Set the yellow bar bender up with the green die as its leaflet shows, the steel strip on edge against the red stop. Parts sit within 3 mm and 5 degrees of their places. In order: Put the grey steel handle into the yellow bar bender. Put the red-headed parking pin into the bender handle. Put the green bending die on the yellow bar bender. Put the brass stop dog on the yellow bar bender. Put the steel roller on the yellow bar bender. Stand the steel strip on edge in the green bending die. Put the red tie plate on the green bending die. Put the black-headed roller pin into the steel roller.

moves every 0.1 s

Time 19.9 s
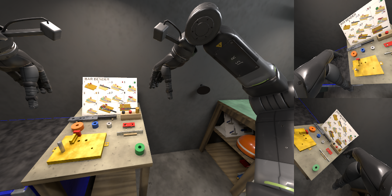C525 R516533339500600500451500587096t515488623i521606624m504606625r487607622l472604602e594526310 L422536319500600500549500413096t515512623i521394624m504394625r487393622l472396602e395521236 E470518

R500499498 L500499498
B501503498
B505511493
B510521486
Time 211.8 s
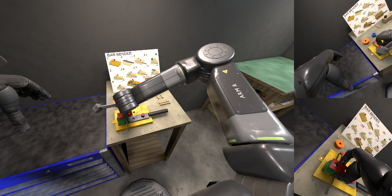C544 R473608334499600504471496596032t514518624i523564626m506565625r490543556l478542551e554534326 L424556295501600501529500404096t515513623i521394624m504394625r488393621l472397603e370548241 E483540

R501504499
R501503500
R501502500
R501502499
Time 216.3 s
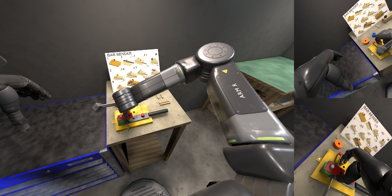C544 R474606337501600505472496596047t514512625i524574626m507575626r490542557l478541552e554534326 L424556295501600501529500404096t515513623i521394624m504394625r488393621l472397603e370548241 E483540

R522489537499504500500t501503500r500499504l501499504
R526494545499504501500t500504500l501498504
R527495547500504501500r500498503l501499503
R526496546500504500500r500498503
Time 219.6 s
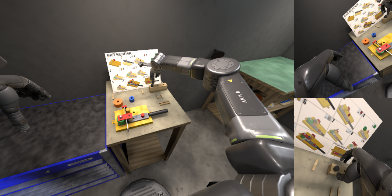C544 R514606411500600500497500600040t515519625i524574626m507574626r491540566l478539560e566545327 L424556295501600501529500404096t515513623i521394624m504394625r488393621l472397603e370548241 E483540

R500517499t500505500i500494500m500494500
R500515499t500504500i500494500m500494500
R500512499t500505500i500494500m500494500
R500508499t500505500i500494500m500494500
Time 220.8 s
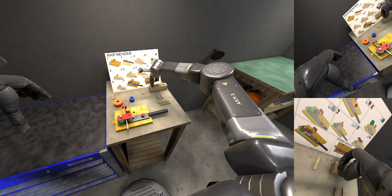C544 R513614410501600500497500600015t515530624i524560625m506560625r491540564l479539558e565549327 L424556295501600501529500404096t515513623i521394624m504394625r488393621l472397603e370548240 E483540

Ri498493498m500494498r499500497l501501497
hold
Rr500500497l500500498
hold
Rm500495498r500501497l500500498
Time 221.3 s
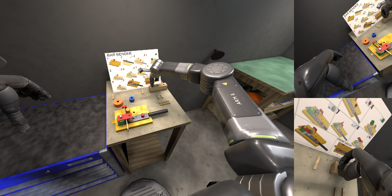C544 R514614411501600500497500600015t515530624i524560626m506559625r490540560l479540554e565549327 L424556295501600501529500404096t515513623i521394624m504394625r488393621l472397603e370548240 E483540

hold
hold
Rr500501498l500501499
R500499499
hold
Rr500502499l500501499
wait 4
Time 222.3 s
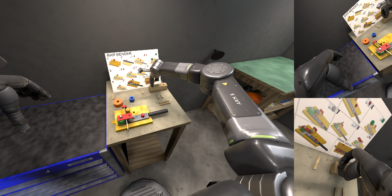C544 R513614411501600500497500600015t515530624i524560626m506559625r490543555l478542551e565549327 L424556295501600501529500404096t515513623i521394624m504394625r488393621l472397603e370548241 E483540

R500486499
R500473498
R499460495
R496458489
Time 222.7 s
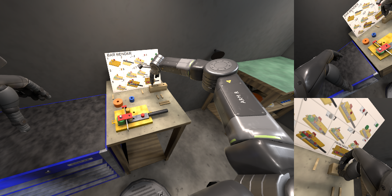C544 R513605410501600500498500600015t515530624i524560626m506559625r490543556l478542551e566544327 L424556295501600501529500404096t515513623i521394624m504394625r488393621l472397603e370548240 E483540

R489469475
R483485461
R480495454
R479496453
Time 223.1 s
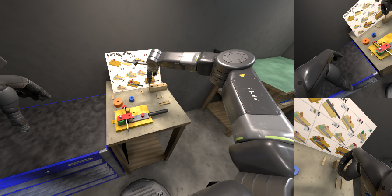C544 R508597399500600500497500600015t515530624i524560626m506559625r490543555l478542551e571537325 L424556295501600501529500404096t515513623i521394624m504394625r488393621l472397603e370548241 E483540

R479496453e504486495
R479495452e499485496
R478496452
R479496453
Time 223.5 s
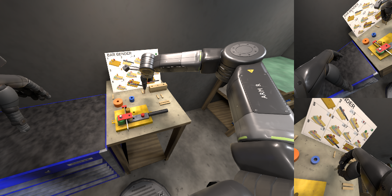C544 R498595377500600501498499600015t515530624i524560626m506559625r490543555l478542551e571531323 L424555295501600501529500404096t515513623i521394624m504394625r488393621l472397603e370548241 E483540

R479496452
R479496453
R478496452
R479496453t500512497
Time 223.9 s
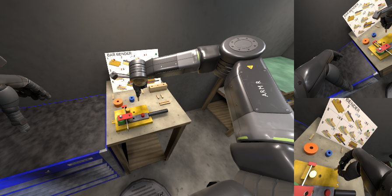C544 R488594357500600500498500600015t515530624i524560626m506559625r490543555l478542551e566528323 L424556295501600501529500404096t515513623i521394624m504394625r488393621l472397603e370548241 E483540

R480495454
R481496457
R484498463
R487501469
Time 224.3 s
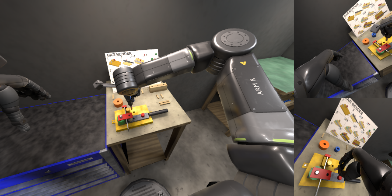C544 R481593341501600500498500600015t514530624i524560626m506559625r490543555l478542551e557524323 L424556295501600501529500404096t515513623i521394624m504394625r488393621l472397603e370548241 E483540

R493507481e486497499
R497512491e492502501
R500509497
hold
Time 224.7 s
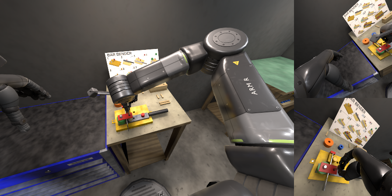C544 R478597335501600500498500600015t514530624i524559626m506559625r490543555l478542551e553525323 L424555295501600501529500404096t515513623i521394624m504394625r488393621l472397603e371548241 E483540

R502499500500499500500
hold
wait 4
R502499500
hold
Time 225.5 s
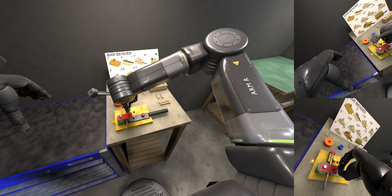C544 R478597335501600500497500600015t514530624i524559626m506559625r490543555l478542551e553525323 L424555295501600501529500404096t515513623i521394624m504394625r488393621l472397603e370548241 E483540

hold
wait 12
R501499499501500501500
R502500500
R502502500
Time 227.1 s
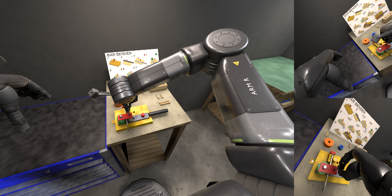C544 R478597335500600501497499600015t514530624i524559626m506559625r490543555l478542551e554525323 L424555295501600501529500404096t515513623i521394624m504394625r488393621l472397603e370548241 E483540

R502504499
R501505499
R501505499
R501505499
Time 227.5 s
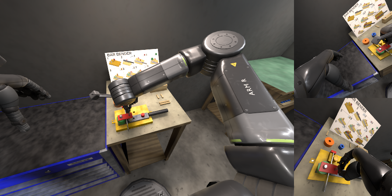C544 R478599335500600501497499600015t514530624i524559626m506559625r490543555l478542551e553526323 L424555295501600501529500404096t515513623i521394624m504394625r488393621l472397603e370548241 E483540

R502505499
R502505499
R501505499
R501505500
